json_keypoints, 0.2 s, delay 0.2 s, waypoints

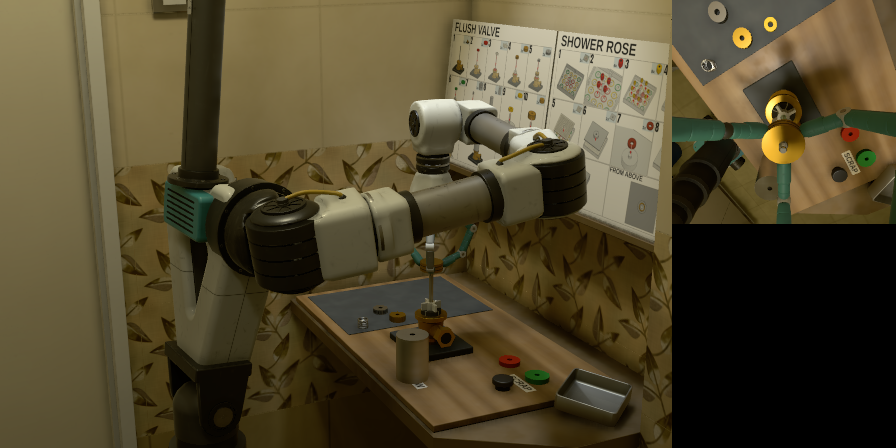R 483 58 147, 0 0 -100, 36 -93 0, 36, tips 0 -24 167, 21 12 167, -21 12 167. Camera -503 -1278 727, 49 83 -27, 86 -51 -2
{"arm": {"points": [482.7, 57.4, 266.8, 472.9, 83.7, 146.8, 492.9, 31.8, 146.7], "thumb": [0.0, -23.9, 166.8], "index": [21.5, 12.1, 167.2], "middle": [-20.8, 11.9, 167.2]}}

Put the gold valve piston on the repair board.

{"arm": {"points": [490.3, 73.8, 322.3, 482.9, 92.5, 202.2, 497.5, 54.4, 202.3], "thumb": [0.0, -18.2, 164.3], "index": [14.5, 8.2, 164.3], "middle": [-13.8, 7.0, 163.2]}}
